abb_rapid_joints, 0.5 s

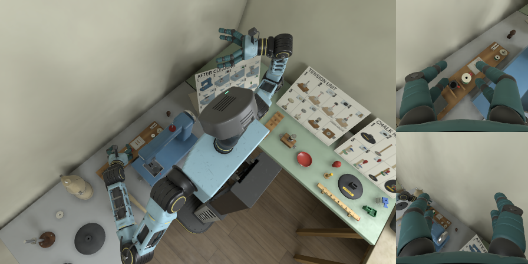R joints 13 61 66 142 -65 89 -78, 304 -265 614, 78 56 -28, 61 -79 10, 112, tips 19 -66 131, 19 66 131, -19 66 131, -19 -66 131. L joints -24 49 -2 126 57 -44 71, 429 214 151, 57 -48 -66, -64 -76 0, 50, tips 19 32 131, 19 -34 132, -19 -34 132, -19 34 132. Torso joints 806. Base. Camera -2 308 1290, 18 -35 -92, -73 -68 12
T_ROB_R: MoveAbsJ [12.5,61.1,65.6,141.5,-65.3,88.7,-78.5], vmax, fine, tool0;
T_ROB_R: g_MoveTo 111.7;
T_ROB_R: Set_thumb [18.6,-65.9,131.2];
T_ROB_R: Set_index [18.6,65.7,131.2];
T_ROB_R: Set_middle [-18.6,65.7,131.2];
T_ROB_R: Set_ring [-18.6,-65.7,131.2];
T_ROB_L: MoveAbsJ [-24.1,48.6,-1.6,125.8,56.7,-43.5,70.8], vmax, fine, tool0;
T_ROB_L: g_MoveTo 49.6;
T_ROB_L: Set_thumb [18.6,31.7,131.4];
T_ROB_L: Set_index [18.6,-34.1,131.5];
T_ROB_L: Set_middle [-18.6,-34.1,131.5];
T_ROB_L: Set_ring [-18.6,34.0,131.6];
Set_torso [805.6];
Set_base [0.0,0.0,0.0];

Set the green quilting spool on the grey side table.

T_ROB_R: MoveAbsJ [12.5,61.0,65.6,141.5,-65.3,88.7,-78.5], vmax, fine, tool0;
T_ROB_L: MoveAbsJ [-16.2,40.6,-14.1,115.9,46.5,-43.1,70.4], vmax, fine, tool0;
T_ROB_L: g_MoveTo 35.3;
T_ROB_L: Set_thumb [18.6,27.9,130.5];
T_ROB_L: Set_index [18.6,-27.5,130.6];
T_ROB_L: Set_middle [-18.6,-27.5,130.6];
T_ROB_L: Set_ring [-18.6,27.3,130.6];
